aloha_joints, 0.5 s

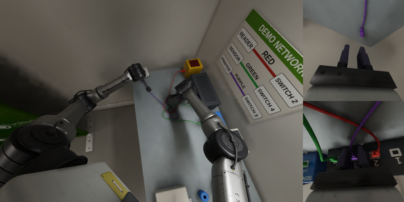R joints 68 -10 -98 44 -134 79 -73, 630 52 43, 40 -33 -85, 64 77 0, 25. L joints 18 40 -20 110 18 -90 82, 526 380 109, 48 27 -84, -78 58 -26, 25. Torso joints 381. Base. Head 40 65. Camera 206 39 708, 32 27 -91, 64 -77 0
[0.310, 0.700, -0.344, 1.919, 0.315, -1.569, 1.431, 0.26, 1.186, -0.181, -1.717, 0.776, -2.346, 1.373, -1.278, 0.27, 0.381, 0.000, 0.000, 0.000, 0.698, 1.133]

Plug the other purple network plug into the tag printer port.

[0.439, 0.587, -0.405, 1.691, 0.164, -1.803, 1.558, 0.26, 1.262, -0.136, -1.692, 0.964, -2.309, 1.504, -1.217, 0.27, 0.381, 0.000, 0.000, 0.000, 0.697, 1.133]
